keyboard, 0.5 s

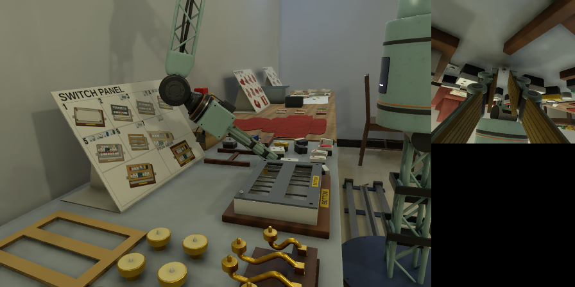R 146 272 832, 77 63 10, -13 0 99, 20. Base. Camera 304, -1 26 96, 100 5 0

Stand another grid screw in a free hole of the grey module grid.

> f4 x14
